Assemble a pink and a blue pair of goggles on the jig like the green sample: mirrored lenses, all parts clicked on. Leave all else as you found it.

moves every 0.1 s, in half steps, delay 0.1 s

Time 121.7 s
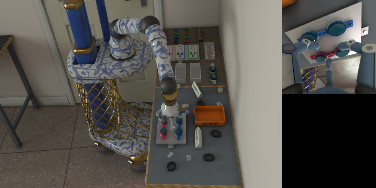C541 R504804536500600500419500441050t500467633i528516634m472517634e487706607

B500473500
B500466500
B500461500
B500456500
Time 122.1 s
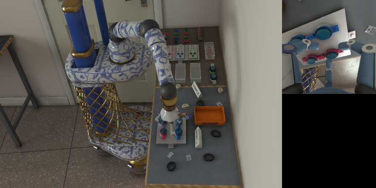C541 R502804523500600500419500441050t500467633i528516634m472517634e486705592

B499453500
B499452500
B500451500
B500455500
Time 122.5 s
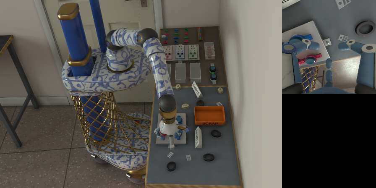C541 R500804502500600500419500441050t500467633i528516634m472517634e483705570

B500460500
B500466500
B500472500
B500480500
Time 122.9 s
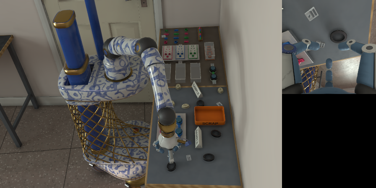C541 R499804485500600501419500441050t500467633i528516634m472517634e482705555

B500489500
hold
hold
hold
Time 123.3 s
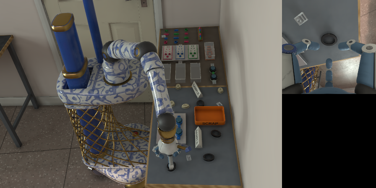C541 R498804481500600501419500441050t500467633i528516634m472517634e482705552

hold
R502512496500502500500
R508526493500504500500
R509536492500504500500
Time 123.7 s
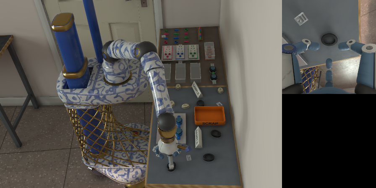C541 R499806481500600501418500442050t500467633i528516634m472517634e482708551

R508538493497504499500
R504538495
R502536499500502500500
R500526500
